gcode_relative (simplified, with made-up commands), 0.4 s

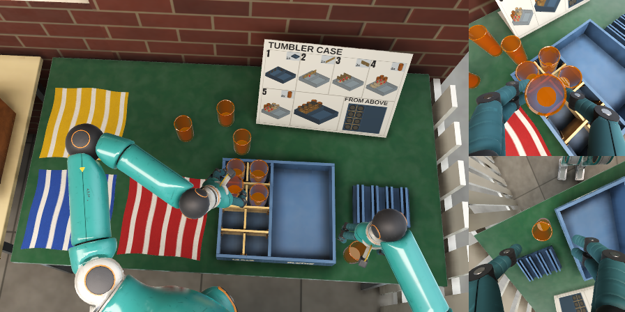R 467 -277 190, 0 0 -100, -6 100 0, 79, tips 0 -49 145, 12 47 147, -12 47 147. L 456 96 157, 55 -15 -82, -29 -96 -2, 47, tips 0 32 145, 12 -31 146, -12 -33 146. Base. Camera 129 -93 1461, 29 17 -94, 47 -88 -1

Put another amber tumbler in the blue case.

T1 G91 G1 X0.0 Y0.0 Z0.0 A0.0 B0.0 C0.0 S79.5
T2 G91 G1 X0.5 Y-0.5 Z-8.6 A0.3 B-0.2 C0.0 S31.8
